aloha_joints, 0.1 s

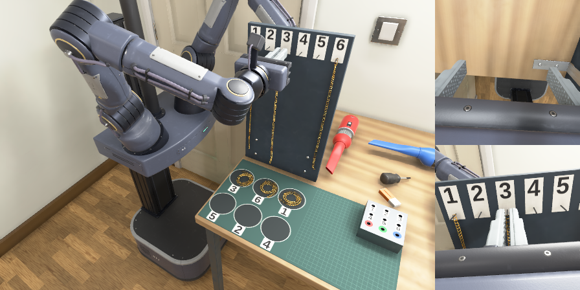R joints 6 25 11 89 71 78 69, 491 -28 1262, 0 100 5, 100 0 0, 5. L joints -13 28 -4 99 -21 58 22, 462 171 981, 0 0 -100, 0 -100 0, 110. Torso joints 526. Base. Camera 720 -632 1521, -44 63 -64, 84 54 -5
[-0.232, 0.486, -0.070, 1.734, -0.370, 1.015, 0.381, 1.00, 0.102, 0.443, 0.185, 1.547, 1.244, 1.366, 1.200, 0.05, 0.526, 0.000, 0.000, 0.000]

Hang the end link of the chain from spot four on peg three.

[-0.232, 0.486, -0.070, 1.734, -0.370, 1.015, 0.381, 1.00, 0.094, 0.444, 0.188, 1.550, 1.247, 1.355, 1.199, 0.00, 0.526, 0.000, 0.000, 0.000]
